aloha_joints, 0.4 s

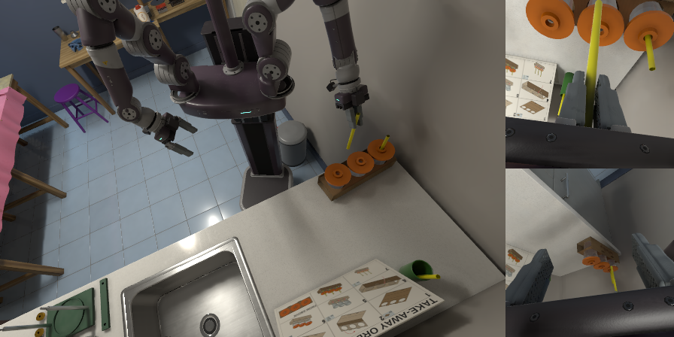R joints 11 19 -5 147 -130 -42 29, 287 -117 347, -5 53 -84, -100 -8 1, 94. L joints 84 -8 49 122 94 25 -144, 185 467 299, 45 25 -86, -50 87 -1, 15. Torso joints 971. Base. Camera 763 291 998, -48 -21 -85, -11 98 -18
[1.464, -0.137, 0.850, 2.123, 1.639, 0.439, -2.508, 0.16, 0.197, 0.325, -0.083, 2.567, -2.260, -0.726, 0.504, 1.00, 0.971, 0.000, 0.000, 0.000]

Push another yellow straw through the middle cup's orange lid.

[1.314, 0.038, 0.777, 1.966, 1.677, 0.388, -2.391, 0.13, 0.197, 0.322, -0.080, 2.565, -2.263, -0.727, 0.507, 1.00, 0.970, 0.000, 0.000, 0.000]
